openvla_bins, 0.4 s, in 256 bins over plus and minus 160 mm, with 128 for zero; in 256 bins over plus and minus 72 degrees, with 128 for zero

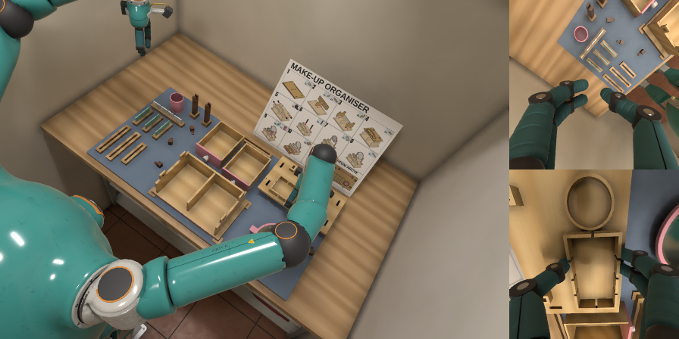R 137 87 1109, -18 51 84, -55 66 -52, 61, tips 0 -40 145, 12 39 146, -12 39 147. L -314 -345 979, -18 52 84, 8 86 -51, 16, tips 0 17 145, 12 -16 146, -12 -16 146. Base. Camera 1020, 17 -52 -84

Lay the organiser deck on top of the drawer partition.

136 105 91 128 128 128 94 128 128 128 128 128 128 128 128 128 128 128 128 128 128 128 33 128 128 128 128 128 128 128 128 128 128 128 128
